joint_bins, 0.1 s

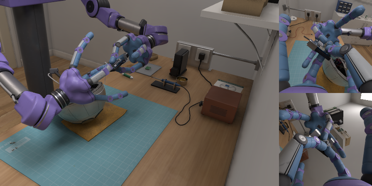R joints 26 21 54 161 -108 -4, 671 -236 1011, 25 92 30, 80 -37 47, 0, tips 0 -9 163, 116 0 177, 0 9 164, -115 0 177. L joints 50 -16 37 100 -104 87, 678 -197 1007, -16 -97 -21, -58 -8 81, 4, tips 0 13 179, 116 0 177, 0 -11 178, -115 0 177. Camera 1091 -835 1336, -38 78 -50, 88 47 8

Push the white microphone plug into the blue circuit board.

129 128 127 128 128 128 0 128 128 128 128 128 128 128 128 128 128 128 128 128 128 128 128 128 128 0 128 128 128 128 128 128 128 128 128 128 128 128
